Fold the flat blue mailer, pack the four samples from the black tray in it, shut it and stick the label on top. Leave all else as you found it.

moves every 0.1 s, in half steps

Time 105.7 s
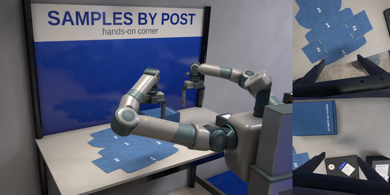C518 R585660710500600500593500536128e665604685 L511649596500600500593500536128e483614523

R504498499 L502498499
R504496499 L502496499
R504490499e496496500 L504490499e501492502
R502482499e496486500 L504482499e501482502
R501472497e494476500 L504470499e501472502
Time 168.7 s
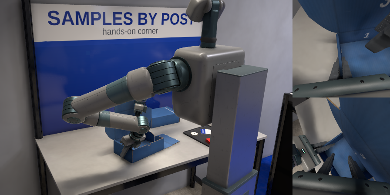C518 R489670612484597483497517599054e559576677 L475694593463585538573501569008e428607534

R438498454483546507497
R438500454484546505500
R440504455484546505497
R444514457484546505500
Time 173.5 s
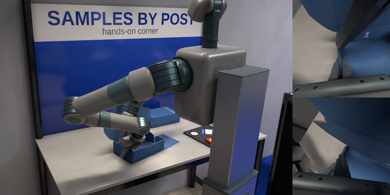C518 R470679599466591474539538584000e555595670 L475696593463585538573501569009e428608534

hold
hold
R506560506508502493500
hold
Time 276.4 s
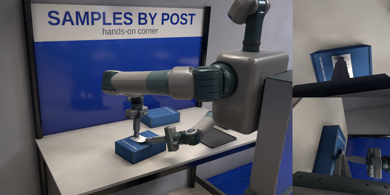C518 R507675604413529540479405523000e620635638 L492679620500600500574500567000e470579545

L501508498
hold
hold
R502500496500500500514
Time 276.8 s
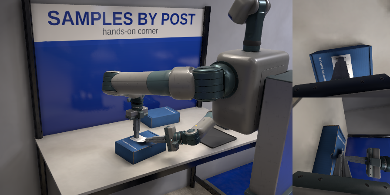C518 R507675604413529540479405523000e619635638 L492680620500600500574500567000e470579545

hold
hold
R501498498
hold
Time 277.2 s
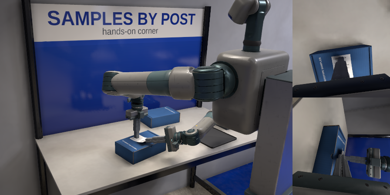C518 R507675604413529540479405523000e619635638 L492680620500600500574500567000e470579545

hold
hold
hold
R505496496
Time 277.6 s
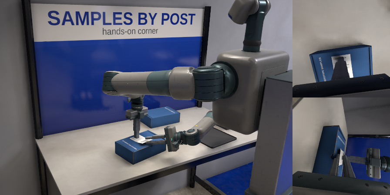C518 R507675604413529540479405523014e619635638 L492680620500600500574500567000e470579545

R510494489
R519490481500500500505
R528486472e505504496
R544480467500500500507e514506498
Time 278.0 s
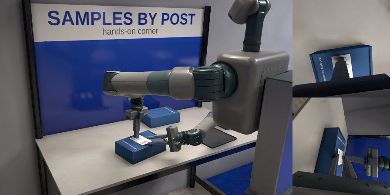C518 R510674601413529540479405523026e620636637 L492680620500600500574500567000e470579545

R566476469e532504503
R591472482500500500507e556502514 L502498496
R610468501e580492528 L505484494
R620466525500500500507e598476542 L516478482
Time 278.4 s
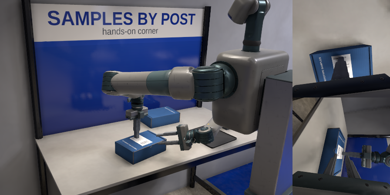C518 R524669598413530540478405523040e628636639 L493679620500600500574500567000e470579545

R620464547498500499500e612458554 L536478462
R619464562e621442559 L543496452
R617466570498500499500e628430558 L536518458
R605470566498500499500e621428550 L522526475
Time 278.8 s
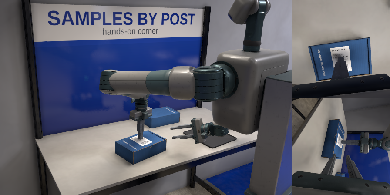C518 R544664608413531539478406524040e647628648 L498679613500600500574500567000e467577541

R588476557e603434536 L508522489
R560482540498500499500 L505500496
R533490519 L506482492
R512494506 L517476480
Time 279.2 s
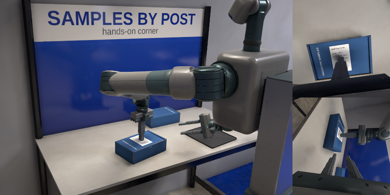C518 R554661615413532539477406525040e662619653 L500679612500600500574500567000e468578541

L531476462
L538496454e491498486
L532520460e498510495
L519530476
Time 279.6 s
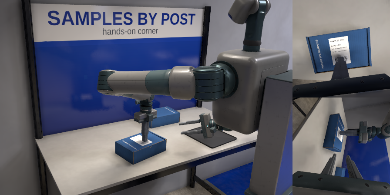C518 R554661615414532539477406525040e663619653 L504678607500600500574500567000e466577539

hold
L505510496
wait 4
R498500499
hold
hold
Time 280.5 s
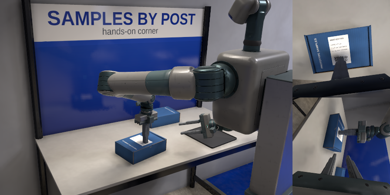C518 R554661615414532539477406525040e662619653 L505680606499600500574500567000e466578539

hold
L502492496499500497514
L501474494499500497527
L491448486
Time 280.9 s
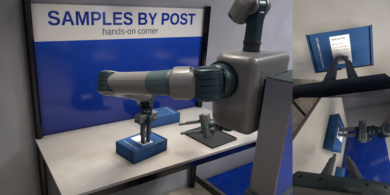C518 R554661615414532539477406525040e662619653 L505679605500600500574500567027e466577538

L480426474500500500513
L460422452
L445428433500500500513e457448426
L431438416e453450405
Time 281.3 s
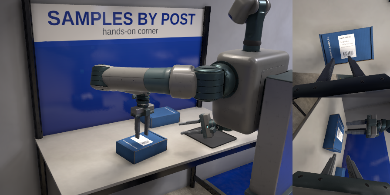C518 R554661615414532539477406525040e662619653 L499667598500600500574500567053e460570530

L424442408500500500507e456454398
Re497498501 L422444407e460458391
L422446407e464462388
R501500498 L426448409e472462390
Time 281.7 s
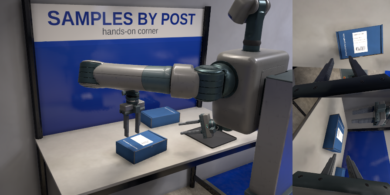C518 R554661615414532539477406525040e662619653 L486658583500600501574500567060e453562512

Re498496499 L430452414e478470396
L444458430
L459470449
L478482473
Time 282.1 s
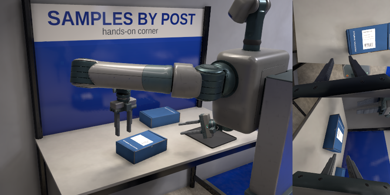C518 R554661615414532539477406525040e662619653 L477652573500600501574500567060e450558496

L490492488
hold
L501498498
hold
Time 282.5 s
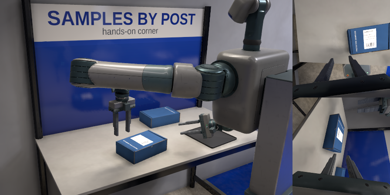C518 R554661615414532539477406525040e662619653 L476651571500600500574500567060e450557494

hold
hold
hold
hold
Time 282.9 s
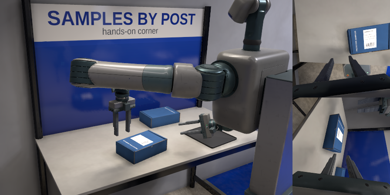C518 R554661615414532539477406525040e662619653 L476651571500600500574500567060e450557494

hold
hold
hold
hold
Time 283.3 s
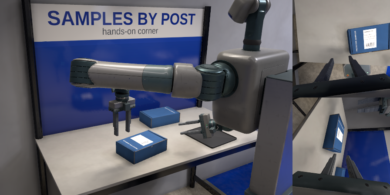C518 R554661615414532539477406525040e662619653 L476651571500600500574500567060e450557494

done
